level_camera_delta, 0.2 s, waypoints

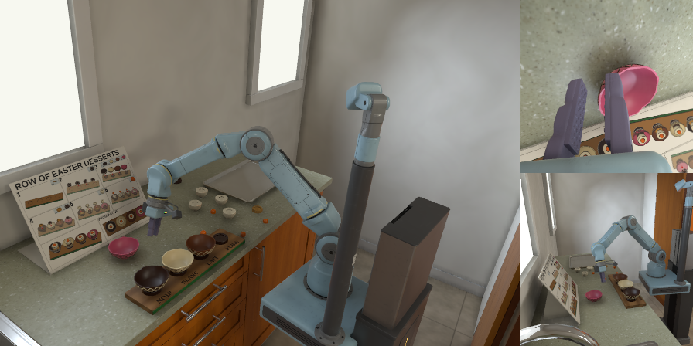R -299 788 1133, -14 92 -36, -35 -39 -85, 18. Base. Camera 884, 3 43 90, 100 -7 0

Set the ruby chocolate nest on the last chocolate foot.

R473501511500513501500 B500500500
